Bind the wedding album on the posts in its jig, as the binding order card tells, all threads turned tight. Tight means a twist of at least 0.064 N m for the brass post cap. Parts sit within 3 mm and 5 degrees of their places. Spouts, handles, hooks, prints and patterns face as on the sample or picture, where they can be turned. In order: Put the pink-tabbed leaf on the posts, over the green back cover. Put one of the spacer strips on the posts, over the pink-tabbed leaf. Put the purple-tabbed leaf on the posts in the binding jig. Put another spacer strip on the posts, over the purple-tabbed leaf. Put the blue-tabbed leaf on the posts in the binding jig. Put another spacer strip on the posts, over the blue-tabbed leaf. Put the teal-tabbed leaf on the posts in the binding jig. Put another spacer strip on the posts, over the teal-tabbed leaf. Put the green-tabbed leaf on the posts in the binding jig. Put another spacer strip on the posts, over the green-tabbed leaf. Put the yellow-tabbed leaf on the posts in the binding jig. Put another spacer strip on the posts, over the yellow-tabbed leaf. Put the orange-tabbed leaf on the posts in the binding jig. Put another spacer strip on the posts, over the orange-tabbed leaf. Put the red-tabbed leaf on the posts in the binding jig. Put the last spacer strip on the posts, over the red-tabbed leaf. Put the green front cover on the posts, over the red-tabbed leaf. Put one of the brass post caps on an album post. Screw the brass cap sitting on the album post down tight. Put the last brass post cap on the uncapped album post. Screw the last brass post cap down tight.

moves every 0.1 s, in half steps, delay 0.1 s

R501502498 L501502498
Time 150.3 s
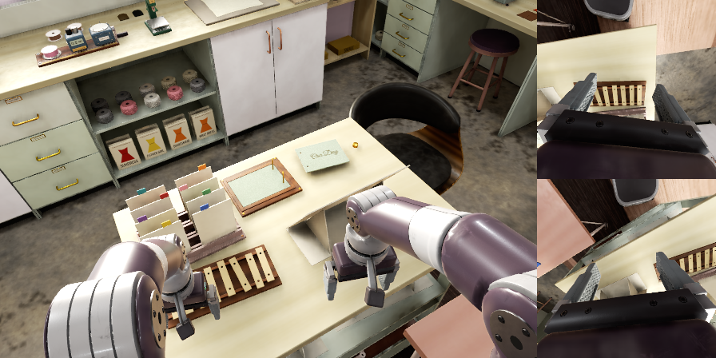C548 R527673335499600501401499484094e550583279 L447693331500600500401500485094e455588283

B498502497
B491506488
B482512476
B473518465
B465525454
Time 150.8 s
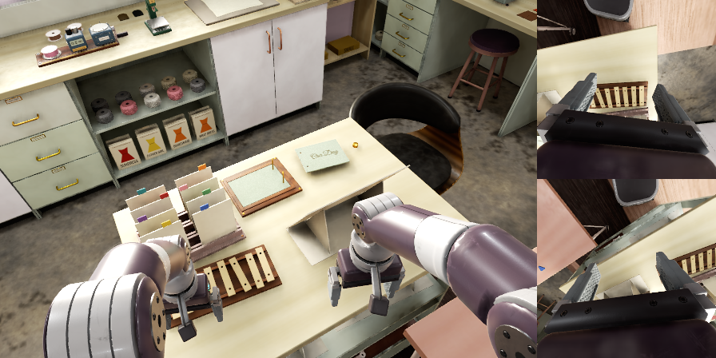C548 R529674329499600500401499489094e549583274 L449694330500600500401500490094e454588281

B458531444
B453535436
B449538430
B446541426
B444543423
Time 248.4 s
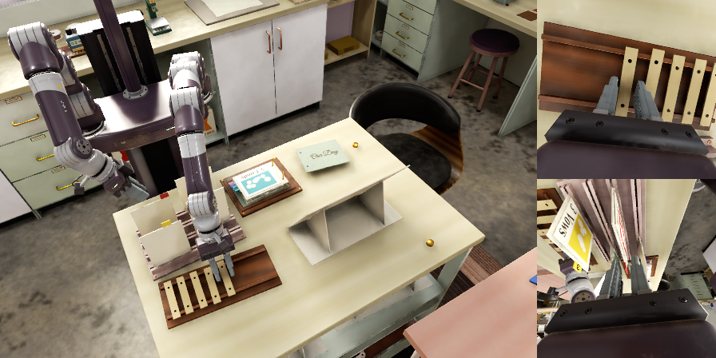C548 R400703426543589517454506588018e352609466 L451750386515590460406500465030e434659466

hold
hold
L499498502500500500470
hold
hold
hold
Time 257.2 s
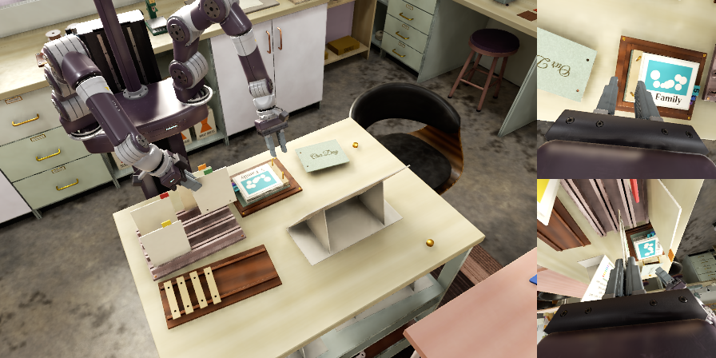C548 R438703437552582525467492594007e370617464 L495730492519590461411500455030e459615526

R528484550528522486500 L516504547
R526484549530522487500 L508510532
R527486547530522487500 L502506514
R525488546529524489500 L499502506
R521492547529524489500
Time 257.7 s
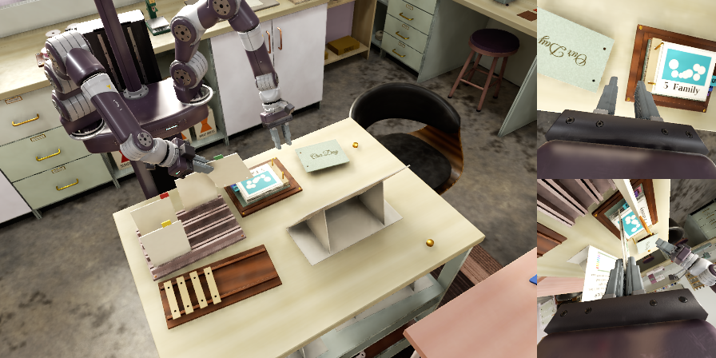C548 R446700449566568532484470594007e370616468 L498732499519590461411499454030e462616530

R516496547529524489500
R510498546527522488500
R505502548529522489500
R499506546529522489500
R497510547529522489500
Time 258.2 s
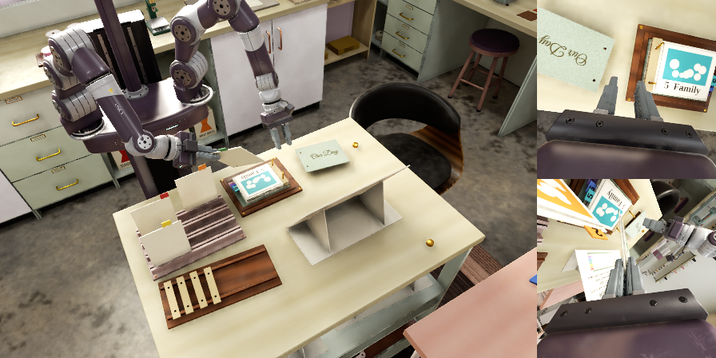C548 R450700460578553533498450586007e371616470 L498732499520590461411500454030e462616530

R493512545529522489500
R489514545531522490500
R486516542531522490500
R485518539531522490500
R487522534529522489500
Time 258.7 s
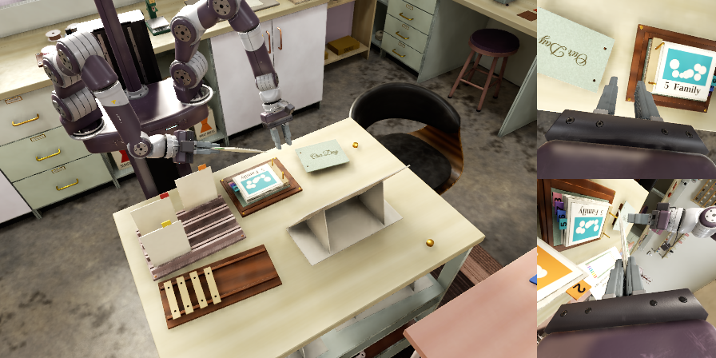C548 R448704471589537528509428569007e374619472 L498732499520590461411500454030e462616530

R491522529529520489500e536536494
R494524524531520490500e541542492
R496528518531520490500
R501530507531520490500
R507532499534518489500
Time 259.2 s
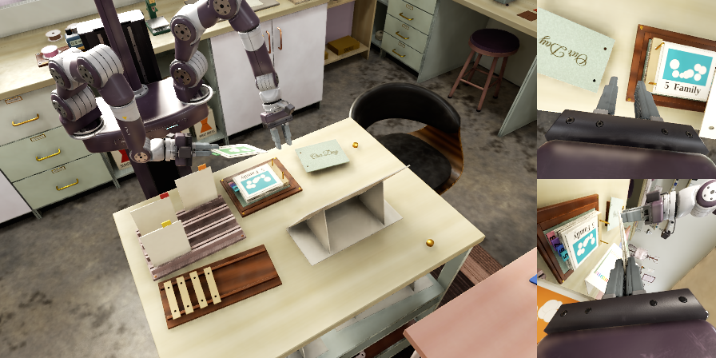C548 R447711477596522518512411545007e383629470 L498732499520590461411500454030e462616530

R512534492534518489500
R514538489532516488500
R515538487529516489500
R515538487528516491500
R517538490526514492500
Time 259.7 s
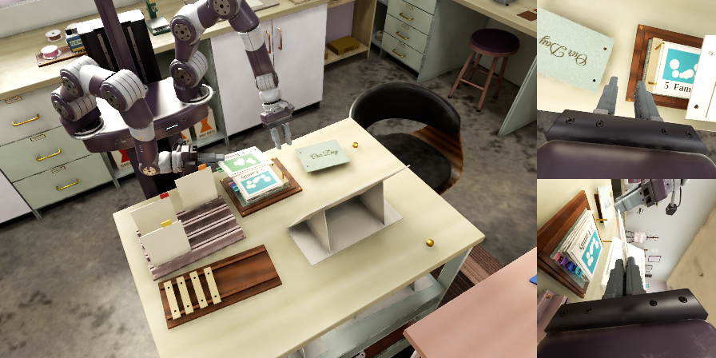C548 R451720474599508508507402516007e393646469 L498732499520590461411500454030e462616530

R520540496523512493500
R522538501515508496500
R519532506507504499500
R510518507
hold
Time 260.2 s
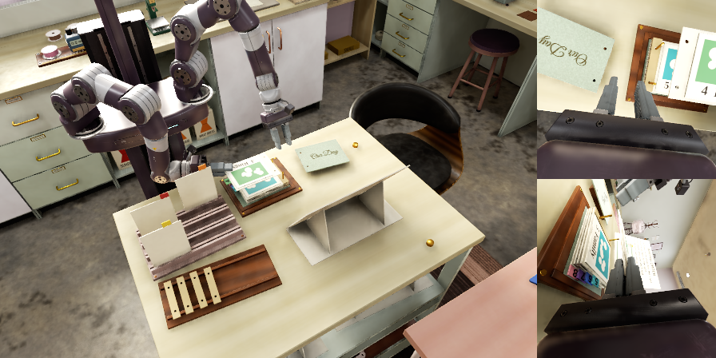C548 R457730474600503501503400501007e399660471 L498732499520590461411500454030e462615530

hold
hold
hold
R523504512499500497500
R542512523
R532514521
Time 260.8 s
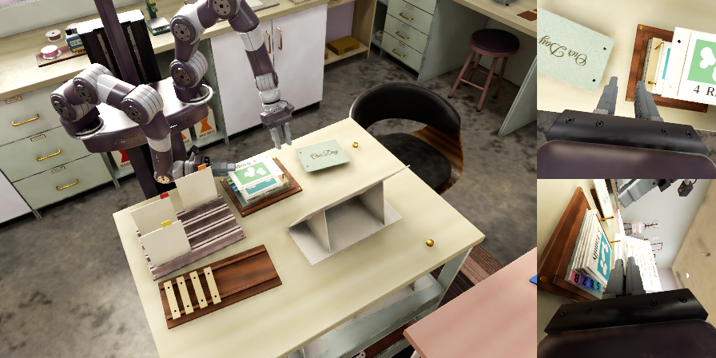C548 R462732476600502501502400502007e402662475 L498732499520590461411500454030e462616530

R509512509
R497514501
R496516500
R496516500
R498514499
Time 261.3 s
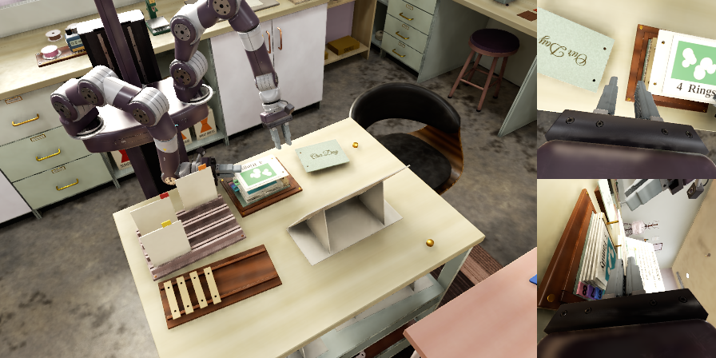C548 R463735477600502501502400502007e403666476 L498732499520590461411500454030e462615530

R497512501
R497510503
R497508503
R499506502499500502500
R499506502497500507500
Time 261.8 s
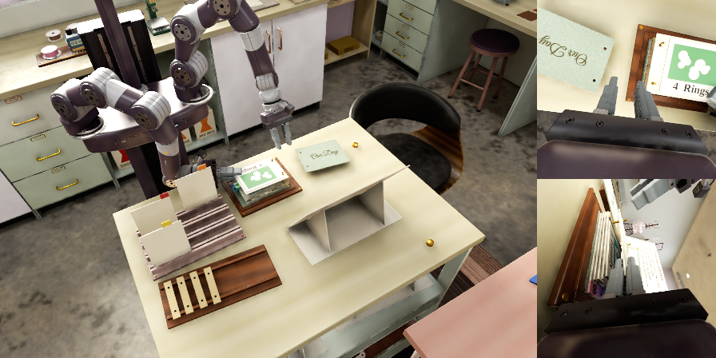C548 R463739477600502501502400502007e404669476 L498732499520590461411500454030e462615530

R499506502493500510500
R497504501494500508500
hold
hold
hold
R497498501500500500510 L491498481
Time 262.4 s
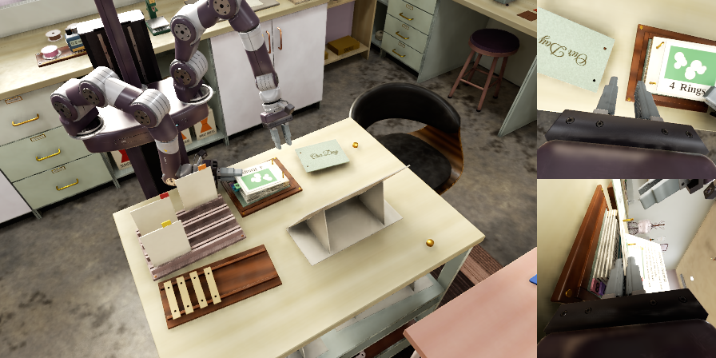C548 R463740477600508501508400505007e404667477 L498732499520590461411500454030e462615530

R495498502500500500506 L483496460501500498500
R478498501 L473494438502500496500
R459498499 L468492420501500494500
R444498499 L463490407501500494500
R439496499 L461488401501500494500
